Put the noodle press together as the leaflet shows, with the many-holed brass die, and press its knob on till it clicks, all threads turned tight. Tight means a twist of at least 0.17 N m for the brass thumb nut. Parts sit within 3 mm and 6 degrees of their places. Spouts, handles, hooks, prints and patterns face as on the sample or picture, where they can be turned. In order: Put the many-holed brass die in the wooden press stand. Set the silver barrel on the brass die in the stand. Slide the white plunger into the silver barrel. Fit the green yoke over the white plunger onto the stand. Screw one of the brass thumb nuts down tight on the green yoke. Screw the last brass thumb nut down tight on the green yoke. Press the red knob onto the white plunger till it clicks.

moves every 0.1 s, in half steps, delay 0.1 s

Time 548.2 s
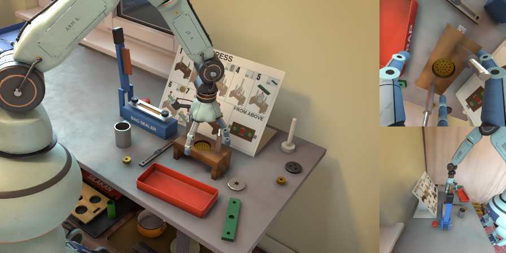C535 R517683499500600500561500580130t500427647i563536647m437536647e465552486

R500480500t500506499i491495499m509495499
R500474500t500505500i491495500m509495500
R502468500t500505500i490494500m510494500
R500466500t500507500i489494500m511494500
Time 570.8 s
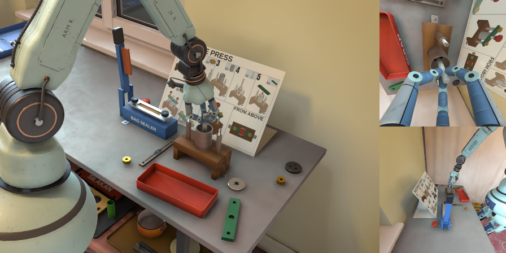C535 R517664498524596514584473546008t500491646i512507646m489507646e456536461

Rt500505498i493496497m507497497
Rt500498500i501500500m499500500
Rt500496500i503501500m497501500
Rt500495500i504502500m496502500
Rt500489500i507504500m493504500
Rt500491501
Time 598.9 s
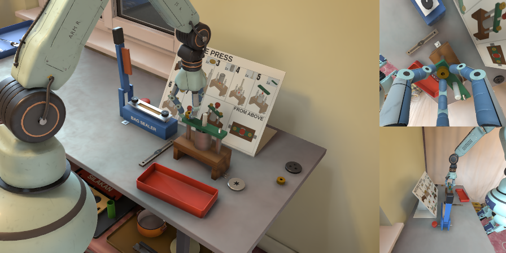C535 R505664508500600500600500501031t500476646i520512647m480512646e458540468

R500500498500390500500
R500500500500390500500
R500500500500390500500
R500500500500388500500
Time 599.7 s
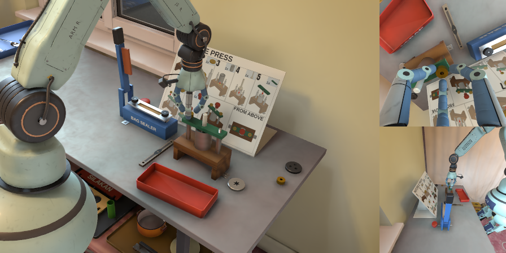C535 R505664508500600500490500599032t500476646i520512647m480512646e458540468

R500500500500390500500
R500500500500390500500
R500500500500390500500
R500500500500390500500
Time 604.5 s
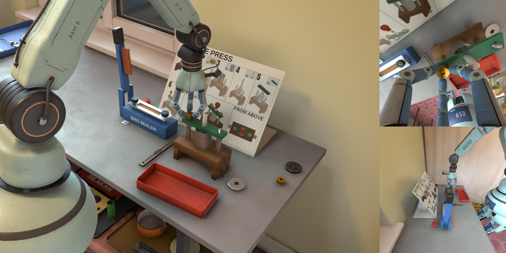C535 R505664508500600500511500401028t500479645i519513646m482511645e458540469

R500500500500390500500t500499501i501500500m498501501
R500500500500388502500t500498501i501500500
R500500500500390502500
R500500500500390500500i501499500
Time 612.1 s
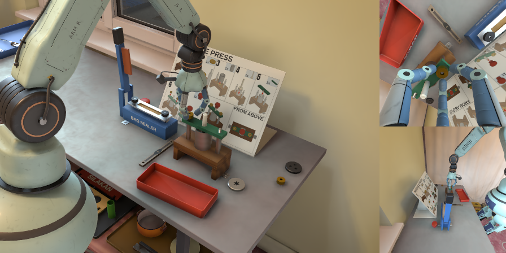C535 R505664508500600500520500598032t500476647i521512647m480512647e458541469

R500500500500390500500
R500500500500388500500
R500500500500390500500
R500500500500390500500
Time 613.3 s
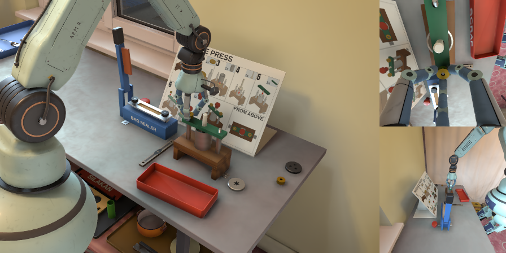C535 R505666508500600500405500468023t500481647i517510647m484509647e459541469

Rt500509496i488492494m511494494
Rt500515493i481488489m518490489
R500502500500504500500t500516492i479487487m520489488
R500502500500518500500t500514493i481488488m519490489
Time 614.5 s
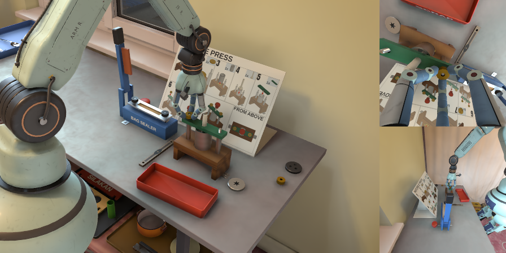C535 R506666508500600500444500583019t500482646i516509646m485508646e459541469

R496500500500608500500
R496500500500608500500
R496500500500610500500
R496500502500608500500
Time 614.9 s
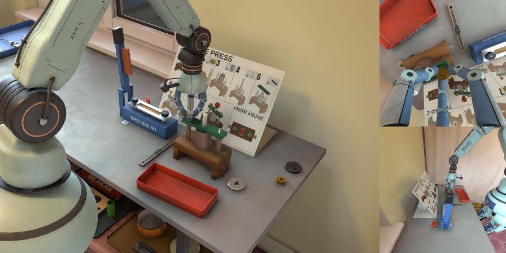C535 R506666508501600500523500597019t500483646i516509646m485508646e459541469

R496500502500608500500
R496500502500610500500m527488483
R496500502502608500500
R498500504502610500500
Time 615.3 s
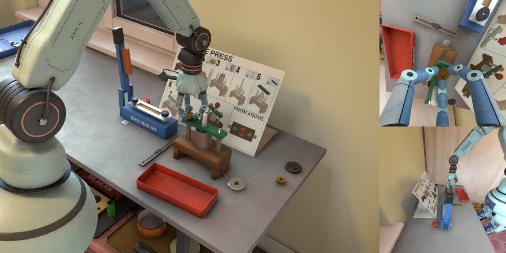C535 R506666507500600500587500550019t500483645i516510646m485508646e459541469

R498500504500608500500
R498500504500608500500
R498500504500610500500
R500500504500610500500
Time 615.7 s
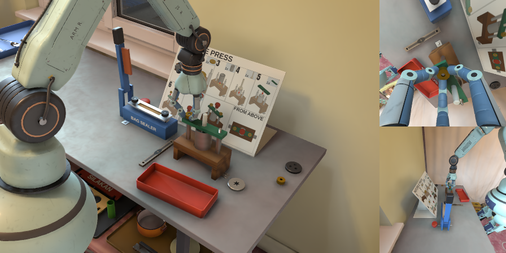C535 R505666507500600500596500471019t500483645i516509646m486509646e459541469

R500500504500610500500
R500500504502610498500
R502500506502608498500
R504498506500610500500t500520489i469489481m521483484
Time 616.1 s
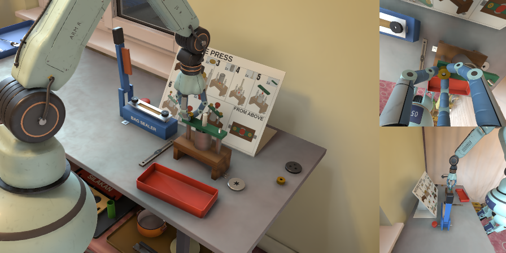C535 R504666507500600500544500410020t500483645i521504646m492513645e459541469

R506498504500602500500i466492481m517480484
R502498502500564500500i466496481m516476484
R502498500i467500483m514472484
Rt501518490i466502482m512470484
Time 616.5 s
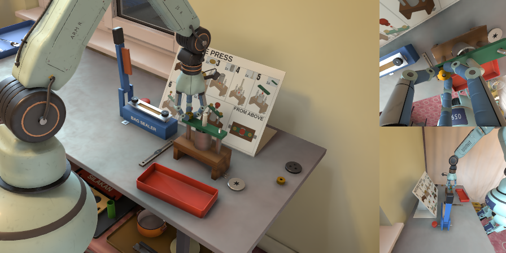C535 R505666508499600500497500400019t500484645i519499645m494517644e459542469

hold
Rt501514493i472500487m511476488
R502498500500502498500t500505498i491499497m505493497
Rt500499500i501500500m499501500
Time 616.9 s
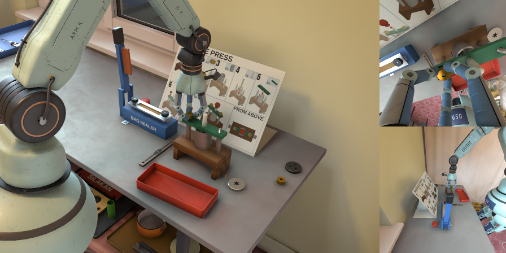C535 R505666508500600500497500400020t500484645i519499645m494517644e459542469

Rt500497500i503502500m497502500
R502498500t500495500i504503500m495502500
Rt500492500i505507500m488499501
Rt500492501i502510502m487496502
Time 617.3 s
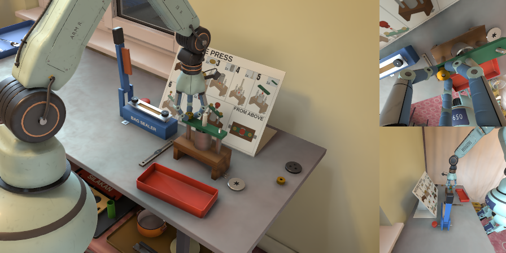C535 R505666508500600500496500400029t500478645i523502645m488519645e459541469

Rt500496501i500510501m490495501
Rm495496501
Ri499504500
hold
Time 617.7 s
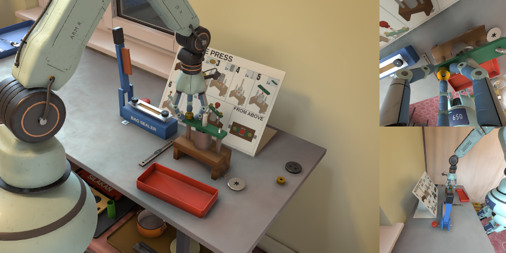C535 R505666508500600500496500400036t500474646i523512646m478514646e459541469

Rm499499500
hold
hold
R500494500
R500484500
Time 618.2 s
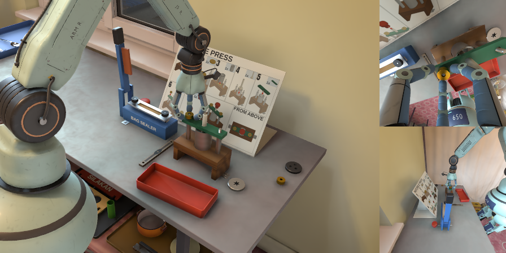C535 R505665508500600500496500400036t500474646i522513646m478513646e459541469

R500470500
R502458500500498500500
R508450497500484500500
R520448495500470500500t500498500i501501500m499501500
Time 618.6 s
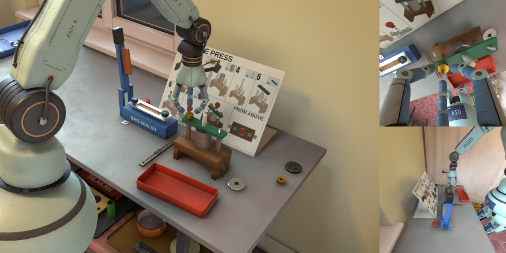C535 R506657508500600500501500400036t500474646i522513646m478513646e455538466

R539456489500460500500
R555466484500452502500
R565482482500446502500m499500500
R569498479500442500500
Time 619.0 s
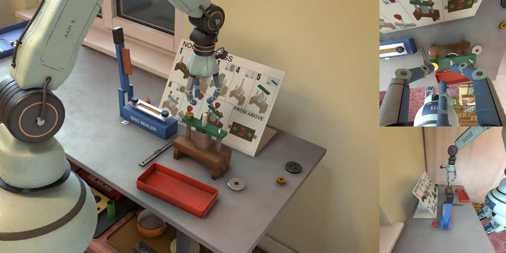C535 R517649505500600500536501407039t500472646i523514646m477514647e458538464

R571512477500438498500
R567520478500438498500
R565526476500436500500
R565530476500432500500
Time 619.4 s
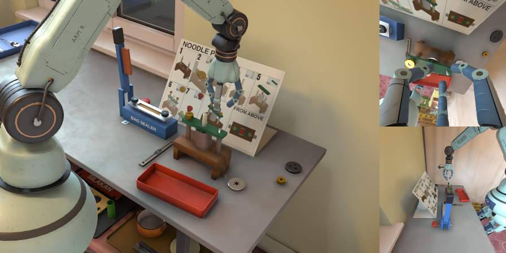C535 R532653500499600500575501433039t500472646i523514646m476514647e468544464

R561534476500428498500
R558538474500428498500
R556540474500428500500
R556542474500428500500
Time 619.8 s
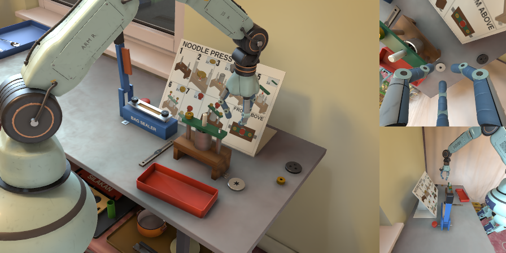C535 R545661494499600500598501482039t500472646i523514646m476514647e478553464

R554542474500428498500
R554544474500428498500
R552544474500430500500
R552546472500430500500
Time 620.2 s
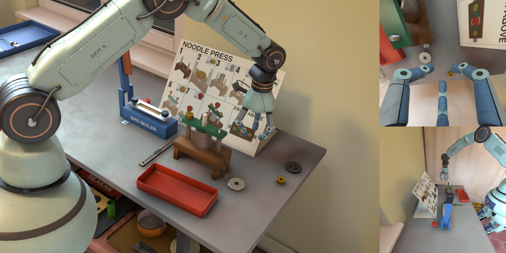C535 R557671488499600500594501535039t500472646i523514646m476514647e488564463

R552546472500432498500
R550546473500436498500
R550548471500438500500
R548548473500442500500
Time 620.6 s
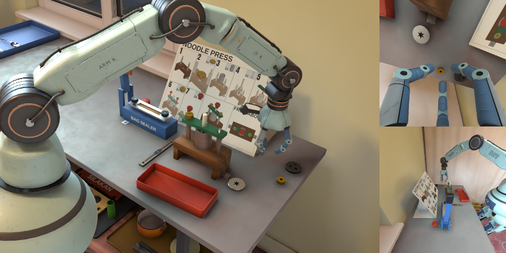C535 R568681482499600500566501575039t500472646i523514646m476514647e496576460

R546552473502446498500
R540552475502452498500
R529550482500460500500
R517544489500470500500
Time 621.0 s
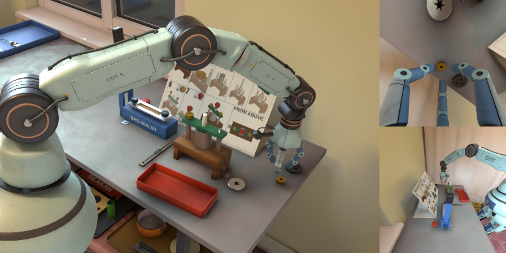C535 R577692477499600500535500594039t500472646i523514646m476514647e503590457

R506532496500484498500
R500520500
R500510502
hold
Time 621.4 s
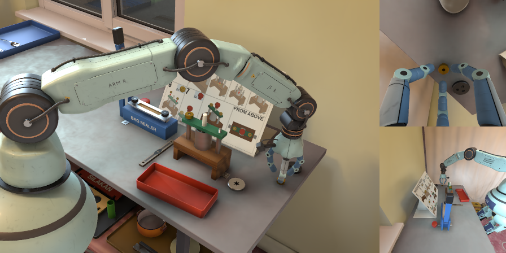C535 R578697477500600500528500596039t500472646i523514646m476514647e504594457

R500500500
hold
R500502500
R504512502
R510524505t500505500i496498500m504498500
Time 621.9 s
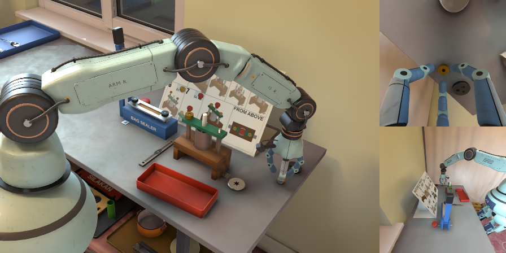C535 R578698477500600500528500596039t500472646i523514646m476514647e504595457

R508530503
R502532502m504498500
R500520500t500505500i496498500m504498500
R500506500i496498500m504498500
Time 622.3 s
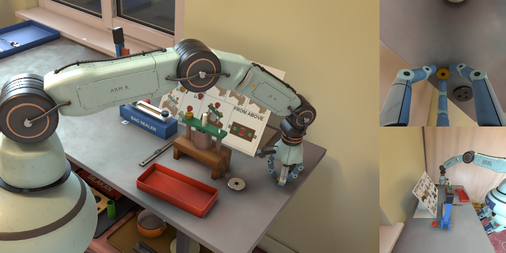C535 R579704477500600500528500596029t500478646i519512646m480511647e505601458

Rt500504500i496498500m504498500
Ri496497500m504497500
Rt500499500i501500500m504497500
Rt500503499i497497498m504498498
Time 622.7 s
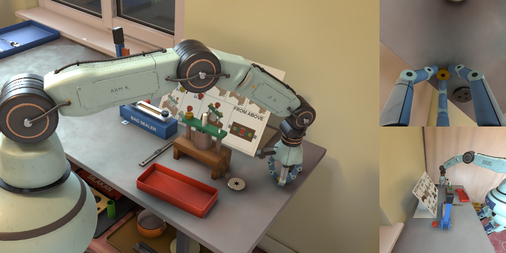C535 R579704477500600500528500596024t500480647i517510647m483509647e505601458

R500498500t500510496i489493494m511494494
R500488500500498500500t500513494i484491492m513493492
R496474500500494500500
R480456505500478500500t500511495
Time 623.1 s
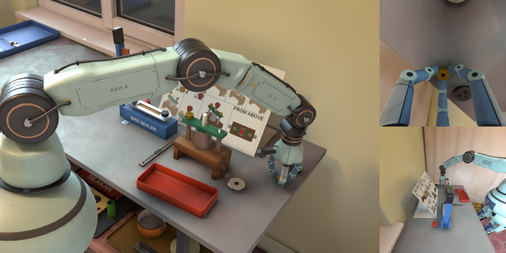C535 R579701477500600500526500597020t500482646i516510646m485508646e505598458

R461444511500460500500i486491493
R445432518500448500500t500511495i485490492m514493493
R433426520500442502500t500510496i486490493m513494494
R427424523500436502500t500512495i484489491m515493492
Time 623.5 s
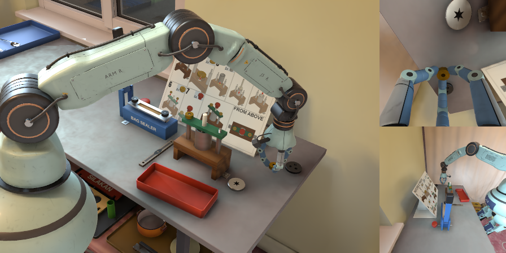C535 R568687481500600500490500599020t500482646i516510646m485508646e497578460

R427424523498432502500t500514494i483488490m517492491
R427422523498428500500t500515492i481487488m519491489
R427424521500428502500
R425424519500428502500
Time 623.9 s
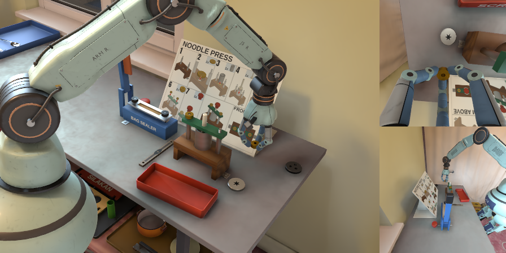C535 R551671485501600500440500580020t500482646i516510646m485508646e484558461

R425426519500430502500t500514493
R423430519498434502500
R425438517498438502500
R439460512500444502500
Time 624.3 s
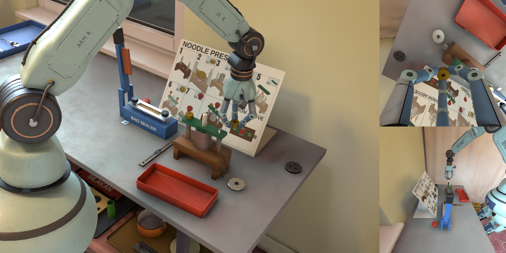C535 R534656489501600500409501541020t500482646i516510646m485508646e469544460

R458484507500454502500
R478508503500472502500t500512495i483488490m516494492
R494522502500490502500t500510496i486490492m513495494
R500518500
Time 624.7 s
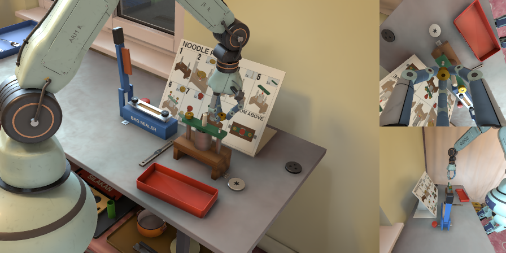C535 R528656490500600500402500519020t500482646i516510646m485508646e466542460

hold
hold
hold
R500510502
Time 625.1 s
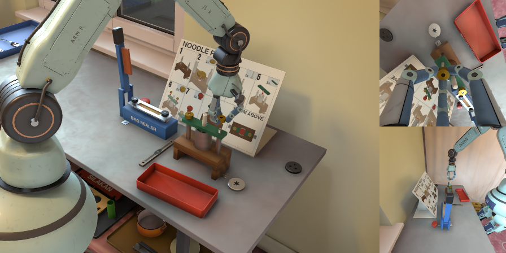C535 R528657490500600500402500519020t500482646i516510646m485508646e467542460

R500520502
R500526502
R500528500
R500524500
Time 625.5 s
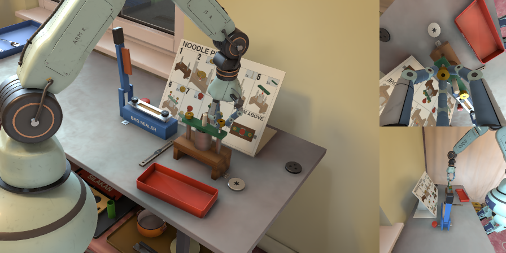C535 R529662490500600500402500520020t500482646i516510646m485508646e469544462

R500516500
R500508500
hold
hold
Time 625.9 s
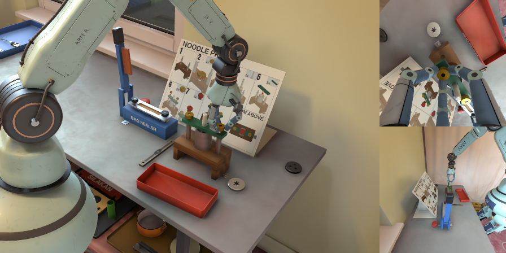C535 R529664490500600500402500520020t500482646i516510646m485508646e470545462

hold
R500504500500516498500
R500508500500538498500
R500506500500566500500
R498502500500592500500t501512494i485490491m514495493
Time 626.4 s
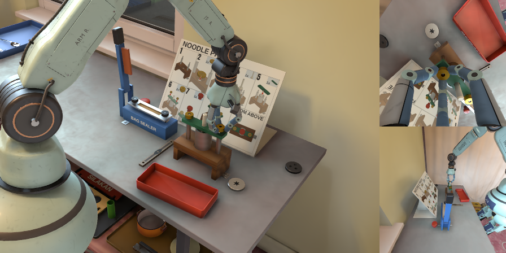C535 R529665490500600500408500539020t500482646i516510646m485508646e470545462

R498502500500604500500t501513494i483489490m516494492
R498502500500606500500t501515493i481488489m518493491
R498502500500606500500t501516492i481488488m519493490
R498502500500608500500
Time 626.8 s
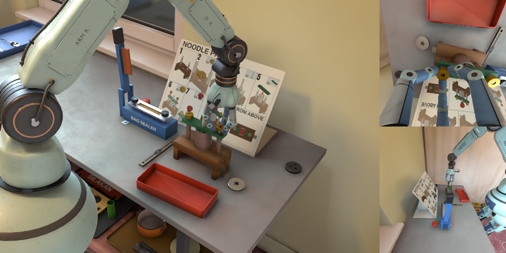C535 R529665490501600500461500592020t500482646i516509646m485508646e470545462

R498502502500608500500
R498502502500606500500
R498502502502608500500
R498502502502608500500
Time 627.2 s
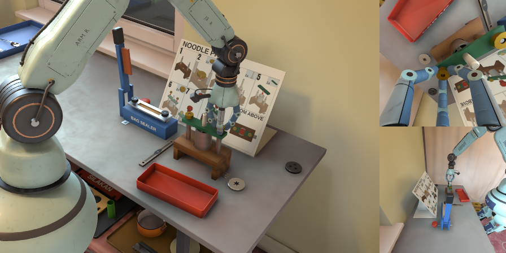C535 R529665490500600500539500592020t500482646i516509646m485508646e470545462

R498502502500606500500
R498502504500606500500
R498502504500606500500
R500502504500608500500
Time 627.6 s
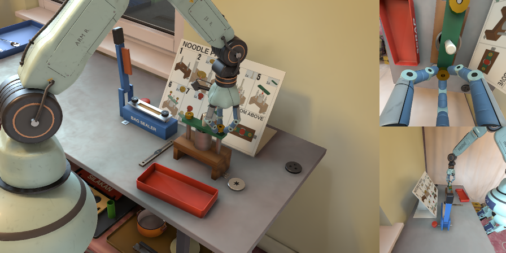C535 R528665490500600500593500536020t500482646i516510646m485508646e470545462

R500502504500608500500
R500500504500606500500
R500500504500608498500
R500502504500606498500
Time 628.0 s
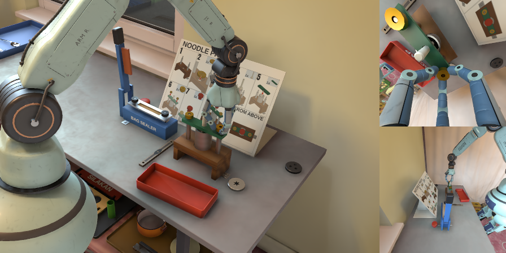C535 R528665490500600500590500457020t500482646i515510646m485508646e470545463

R500500502502606498500
R502500502502608500500
R502502502500606500500
R502500502500608500500
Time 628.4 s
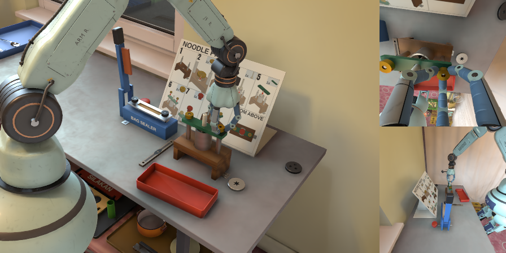C535 R528665490500600500532500405020t500483646i516510646m485509646e470545462

R502500502500606500500
R502500502500606500500
R502500500500608498500
R500500500500602498500t501511495i485490492m515494492
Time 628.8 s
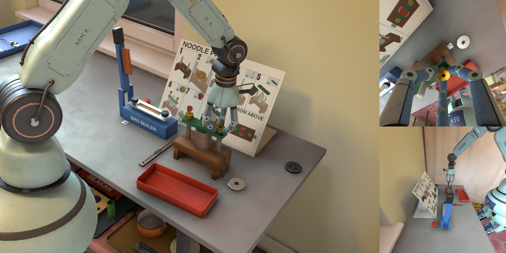C535 R528665490500600500454500411020t500483646i516510646m485509646e470545462

R500492500500562500500t500504499i495496498m505498498
R500486500500514502500t500499500i501501500m499500500
R500486500500458500500t500497500i502502500m497502500
R500490500500412500500t500497499i502502499m497502499
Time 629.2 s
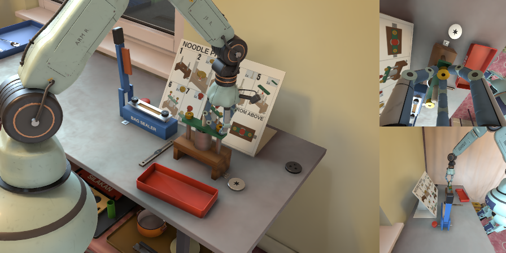C535 R529664490500600500429500430023t500481646i518511647m484510647e469545462

R500498500500392500500
R500502500500390500500i501500500m497501500
R500500498500390500500t500498501
R500500498500390500500i501500501m498501501
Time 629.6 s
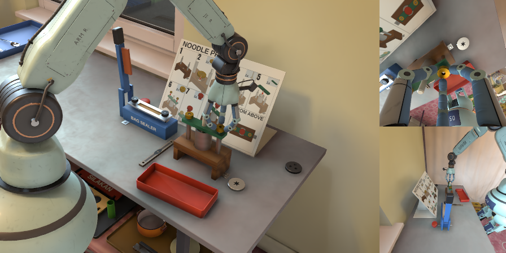C535 R528663490500600500500500400029t500478646i519512646m481511646e469544462

R500500500500390500500
R500500500500390500500t500499500i501500500
R500500500500388500500
R500500500500388500500
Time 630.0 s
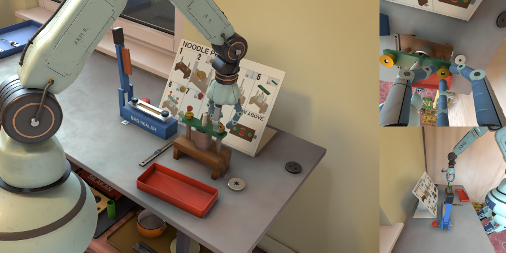C535 R528663490500600500574500433031t500477647i520512647m480512647e469544462

R500500500500392500500
R500500500498390502500
R500500500498390502500
R500502500500388500500
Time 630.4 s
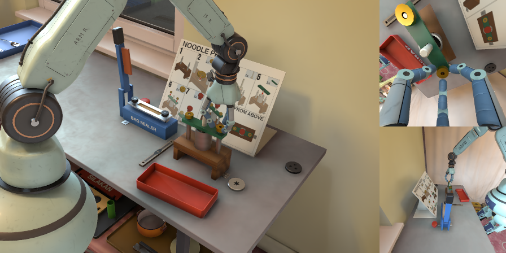C535 R528663490500600500600500510032t500476646i521512646m480512647e469545462

R500500500502390500500
R500500500500390500500
R500500500500388500500
R500500500500390500500
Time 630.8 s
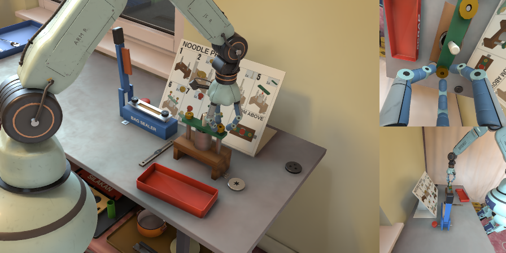C535 R528663490500600500560500580032t500476646i521512646m480512647e469544462

R500500500500390500500
R500500500500390500500
R500500500500388500500
R500500500498390500500
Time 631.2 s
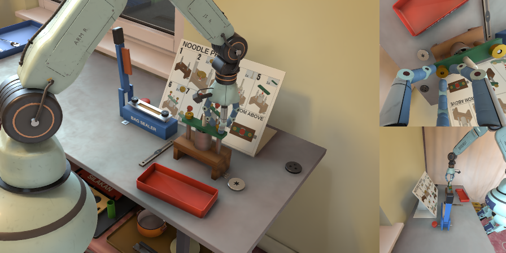C535 R528663490500600500480500598032t500476646i521512646m480512647e469544462

R500500500498390500500
R500500500500392500500
R500500500500390500500
R500500500500394500500t500505500i496498500m504497500
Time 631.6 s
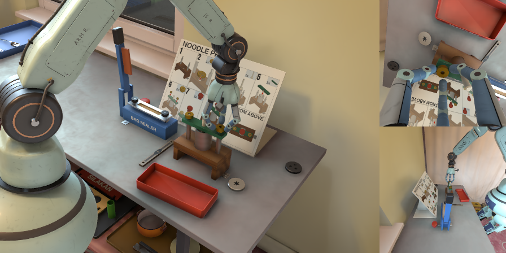C535 R528663490500600500414500551032t500476646i521512646m480512647e469544462

R500506500500420502500
R500512500500448500500i496498500m505497500
R500510500500474500500t500499500i496497500m505497500
Rt500499500i501500500m505497500
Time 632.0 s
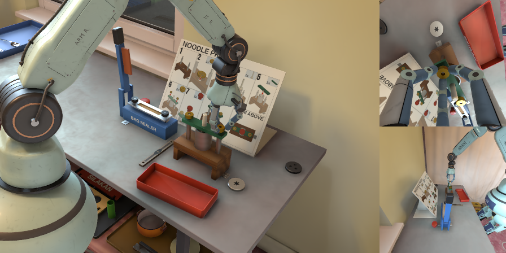C535 R529665490500600500400500501024t500480647i517511647m483509647e470545462

Rt500506498i494496497m507496497
Rt500513495i486492492m514493491
R500502500500504500500t500517492i479488488m520489487
R500502500500518500500t500511495i486492493m514493492
